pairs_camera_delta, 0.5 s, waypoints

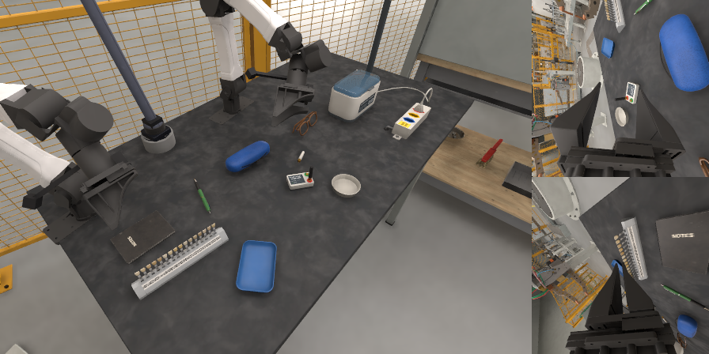R -305 93 564, 52 83 18, -37 3 93, 7. L 24 -163 787, -16 96 -23, -3 22 97, 62. Camera 604, 0 -70 -72

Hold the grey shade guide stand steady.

R: position x=+12 y=+9 z=+6 rotation rx=+10.7 ry=+23.8 rz=+2.6 | L: position x=-23 y=+60 z=-62 rotation rx=-6.0 ry=+41.6 rz=+4.3
